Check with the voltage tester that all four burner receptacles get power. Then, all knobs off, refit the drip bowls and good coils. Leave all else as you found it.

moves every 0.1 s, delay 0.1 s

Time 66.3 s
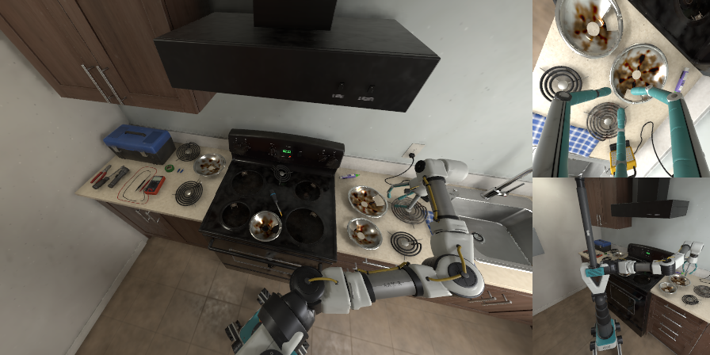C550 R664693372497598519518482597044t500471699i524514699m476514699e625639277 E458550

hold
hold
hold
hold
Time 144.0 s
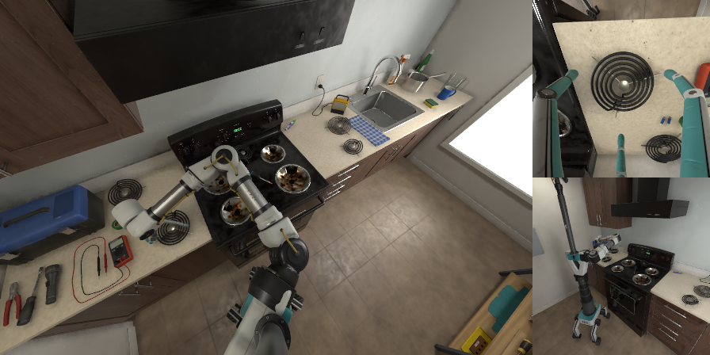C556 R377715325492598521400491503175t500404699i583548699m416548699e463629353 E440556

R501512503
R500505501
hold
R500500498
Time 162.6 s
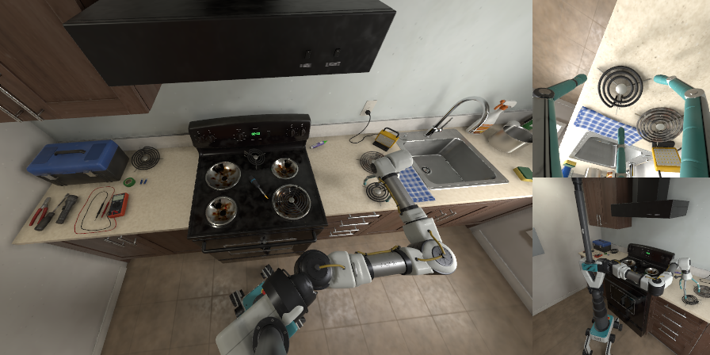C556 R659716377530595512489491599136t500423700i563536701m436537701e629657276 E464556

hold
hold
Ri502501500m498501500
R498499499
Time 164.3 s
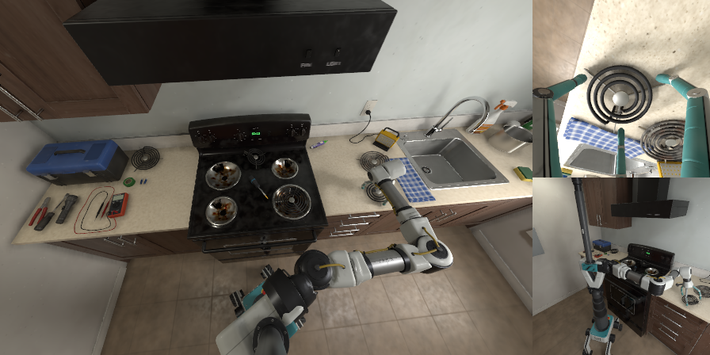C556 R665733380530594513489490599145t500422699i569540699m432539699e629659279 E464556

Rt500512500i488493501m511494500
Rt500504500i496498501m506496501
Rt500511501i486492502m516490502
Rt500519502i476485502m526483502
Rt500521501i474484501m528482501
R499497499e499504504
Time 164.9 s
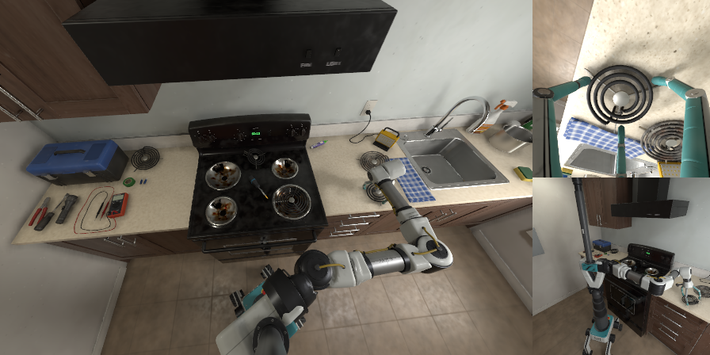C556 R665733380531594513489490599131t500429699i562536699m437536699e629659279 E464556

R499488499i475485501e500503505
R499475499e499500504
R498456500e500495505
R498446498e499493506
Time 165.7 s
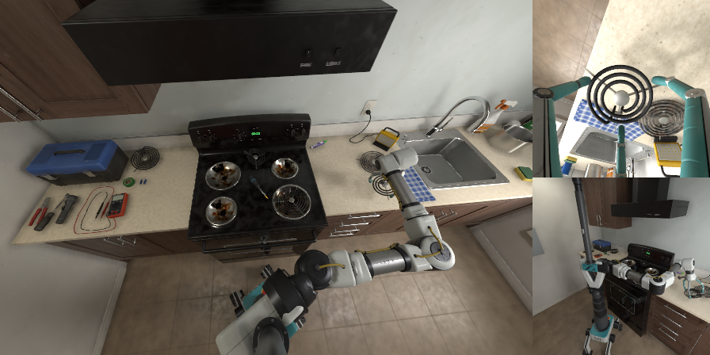C556 R665714380531594513489490599130t500429699i562536699m438536700e629657279 E464556

Ri474486501m526481500
R499498499
hold
hold
hold
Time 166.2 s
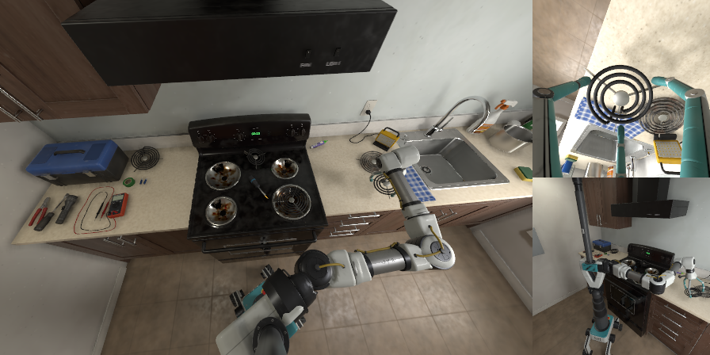C556 R665711380531594513489490599130t500429699i561536700m437536699e629656279 E464556

R499498499
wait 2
R488499502500498501500
R475499505499496501500
R455500510499493502500
R441500514498492503500
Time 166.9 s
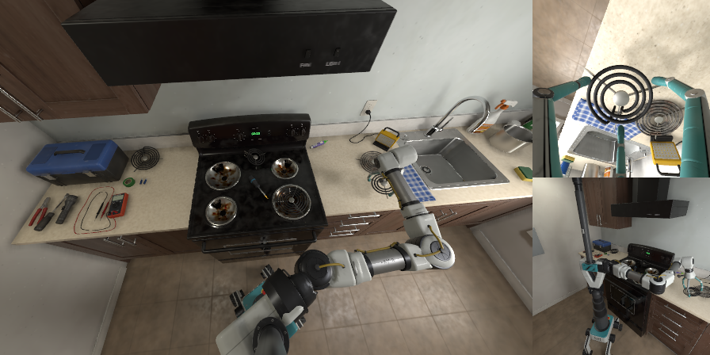C556 R662711381530594513487490599130t500429699i561536700m437536699e628656280 E464556

R429501516498490504500e496503522
R424501517497489505500e495504527
R421501518497488505500e494504529
R421500518497488505500t499521501i476485500m528482500e492502534
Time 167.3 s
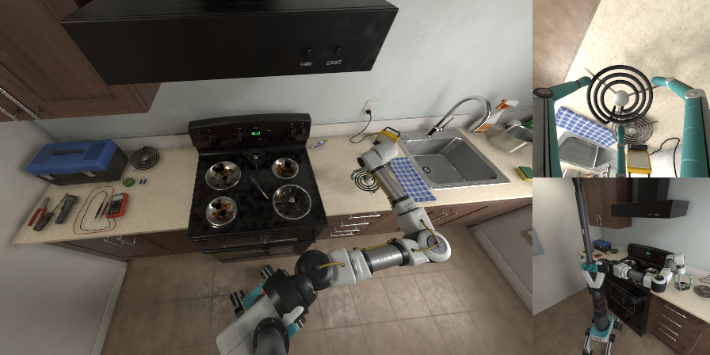C556 R637712387524596514475493597130t500429699i561536700m437536699e628656284 E464556

R420501518497489504500
R420501518496489504500
R420501519496489504500
R421501518496488505500
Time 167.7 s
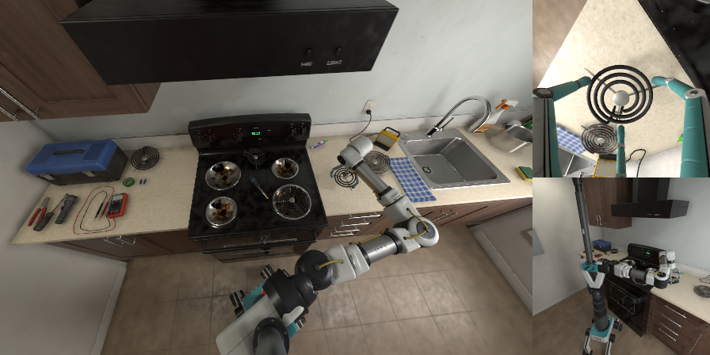C556 R609713394518598513462495593130t500429699i562536699m438536700e625656295 E464556

R422501518497488505500
R421501518497488504500
R421501517496489504500
R421501518496489504500
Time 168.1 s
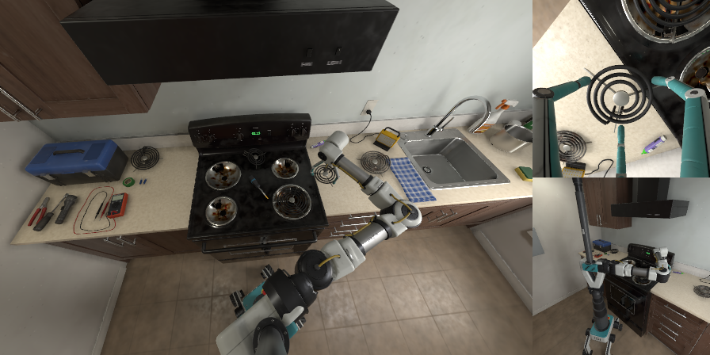C556 R586714400512599511451496587130t500429699i562536699m438536700e619656311 E464556

R421501518496489504500
R421501518496489503500e462501548
R421501517496488503500e457499549
R421502518496488503500e455498546
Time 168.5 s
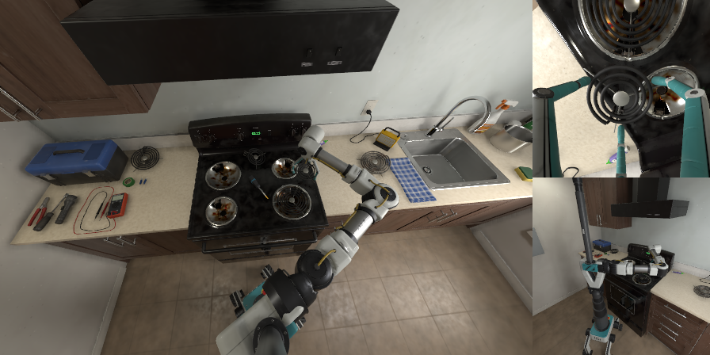C556 R555716407507600506439499579130t500429699i562536699m438536700e608657328 E464556

R424506517496489503500e452500542
R430512516497490503500e454501537
R450525511498493502500
R472535506t499521501m527481500
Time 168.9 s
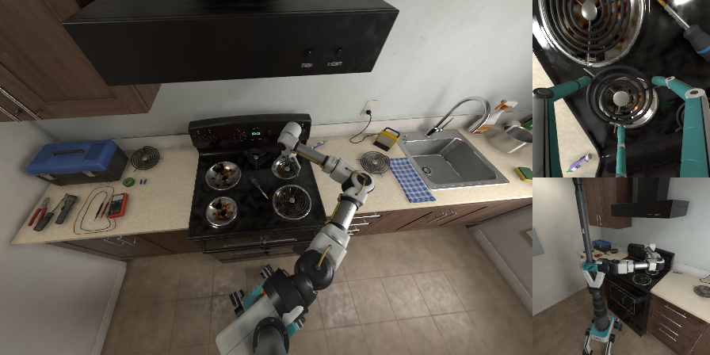C556 R532718413503600502430501572130t500429699i562536699m438536699e591657344 E464556

R491533502
R499524501
R502512503t499521501
R503506503t499521501
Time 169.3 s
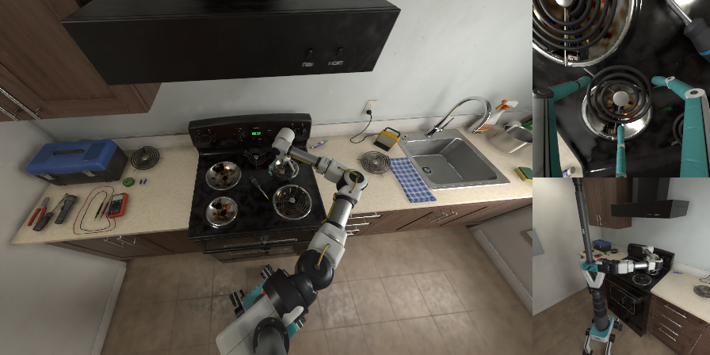C556 R525730415502600501428501569130t500429699i562536699m437536699e587659347 E464556

Rt499521501
R501499500t499521501
Rt499521501
Rt499521501
Rt499521501
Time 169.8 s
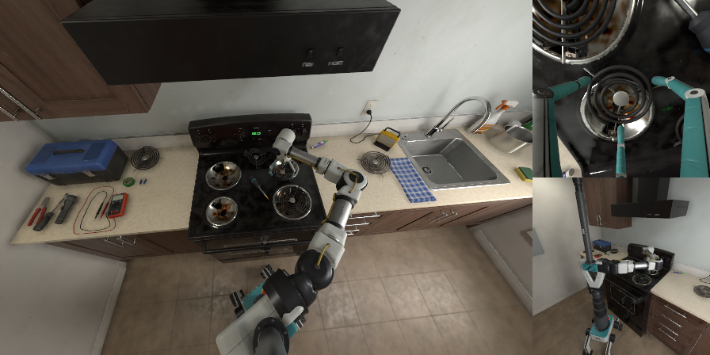C556 R526731416502600501428501569130t500429699i562536699m437536699e587659347 E464556

Rt499521501i477486500
Rt499521501
Rt499521501
R500497497t499521501
Rt498521501
Rt498521501
Rt498521501
Rt498521501
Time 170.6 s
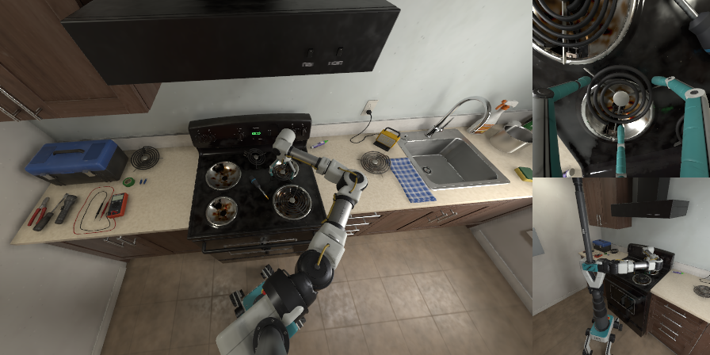C556 R526731416502600501428501569130t500429699i562536699m437536699e587659347 E464556

Rt498521501
R501500502t498521501e497496501
R504505508499500500500t498521501
R506508513t498521501i478486500
R507508514499500500500t498521502i478486501
R506504514t498521501
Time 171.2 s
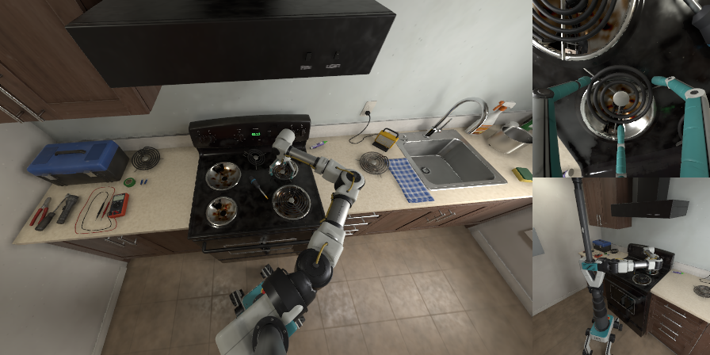C556 R526735419502600500428501569130t500429699i562536699m437536700e585661349 E464556

R506499512t498522501m528481500
R506498510t498521501
R505498509t498521501
R503498507t498521501
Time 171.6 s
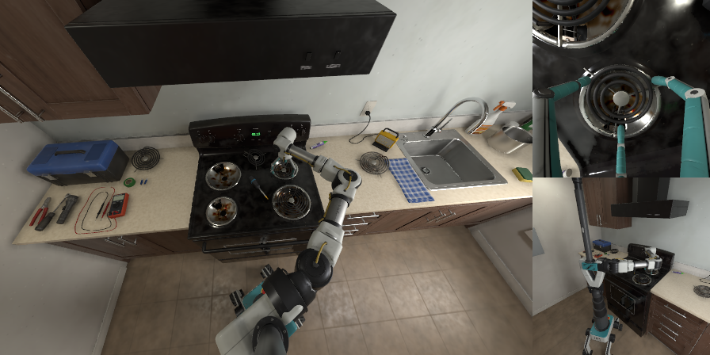C556 R529737424502600500428502569130t500429699i562536699m438536700e583661350 E464556

Rt498521501
Rt498521501
R500497498t498521501i478487501
Rt498521501
Rt498522501
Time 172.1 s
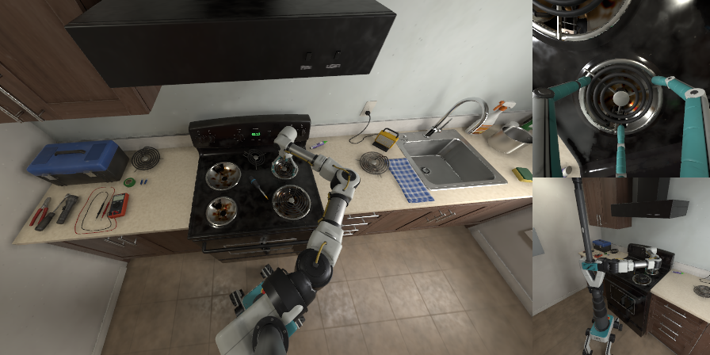C556 R530737426502600500428501569130t500429699i562536699m438536700e582662350 E464556

R501498500t498535500i463478499m543472497
R502498503t499546497i449469494m557464491
R503498506t499547496i448469493m559463490
R503498508t499547496i447468493
R504499508t499545497m559462490
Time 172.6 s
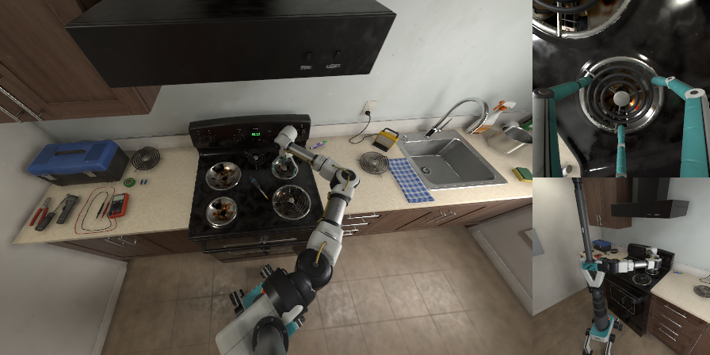C556 R530737427502600500428501569129t500430699i562536699m438536700e581662351 E464556

R504499508500500500500t499545497m558462491
R504499508t499545497
R505499510t499546497m559463490
R505499510
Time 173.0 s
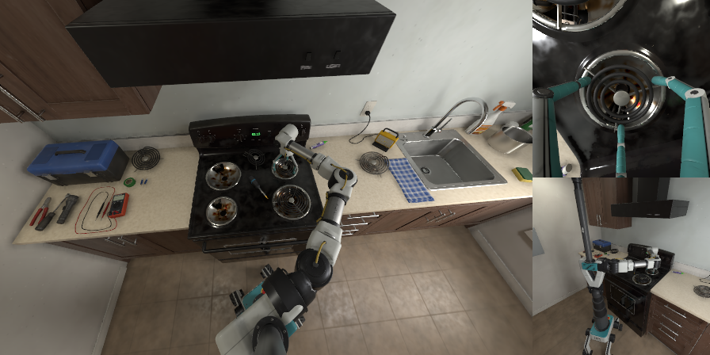C556 R531737430502600499428502570129t500429699i562536699m439535700e579662352 E464556

R505499509t499548497i446470493m556465490
R503499504t500547497i440469492m555468491
R501498498
R498497493
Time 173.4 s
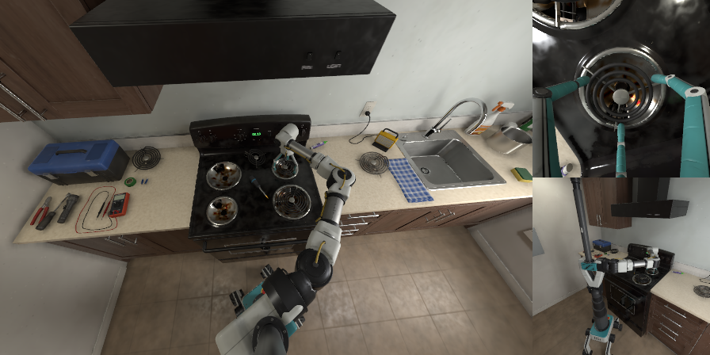C556 R533737433502600499429502570129t500427698i564533699m441534700e579662354 E464556

R496497488
R495496487t500546498i442467492
hold
Rt500543498i445463492
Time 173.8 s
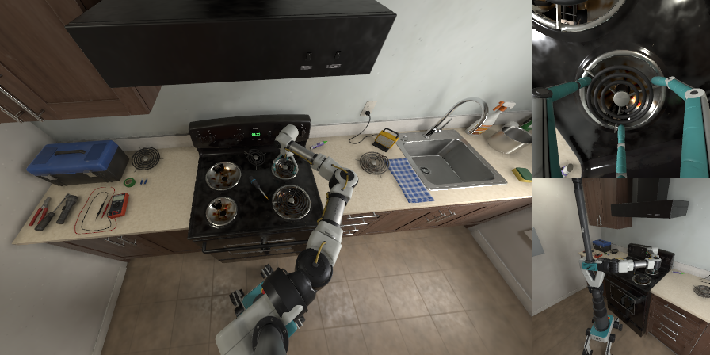C556 R531737429502600500428501570129t500431698i561537699m438537700e581662351 E464556

hold
Rt500542498i447462492m560466491
hold
hold
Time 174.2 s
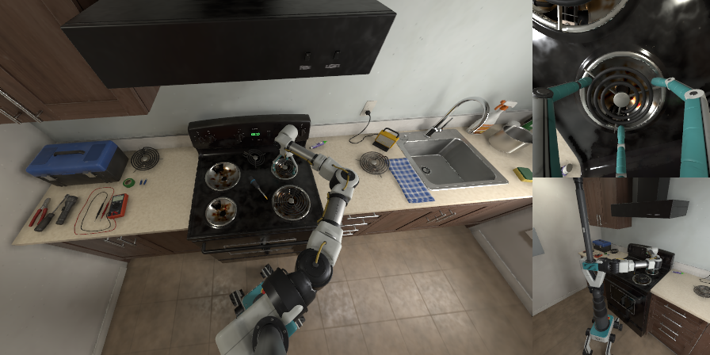C556 R530737427502600500428501569129t500431699i560537700m436537700e580662349 E464556

R497497494t500521501i473480500m532483500
R498497497t500499500i500500501m500499500
Ri501500500m499500500
R498496498t500499500i502500500
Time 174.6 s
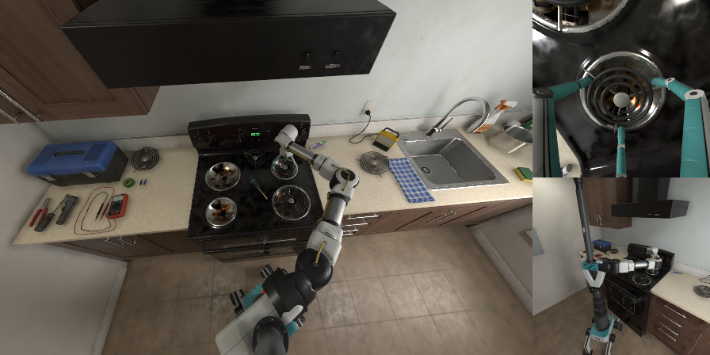C556 R530737427502600500428502569131t500431699i560538700m435538699e580662349 E464556

R498490498t500499500i502500500m501500501
R499482499t500498500i503502500m501501501
R500471499t500489501i508503500m495504501
R501465499m494504500e498489501
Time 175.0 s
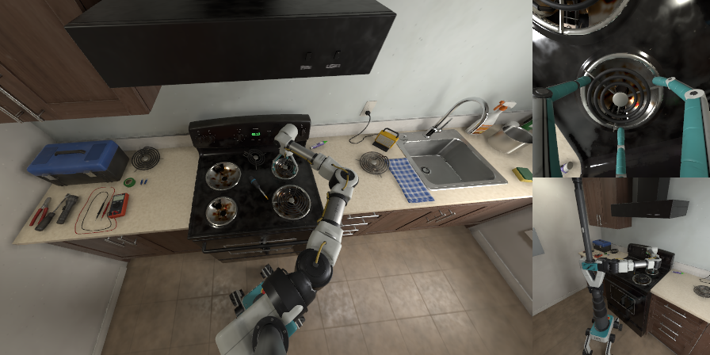C556 R530734428502600500428501569136t500428699i562539700m432539700e580661351 E464556

R501466499t500495500m497501499
R500472499i501500500m502499500
R500482498t500501500m503498500
hold
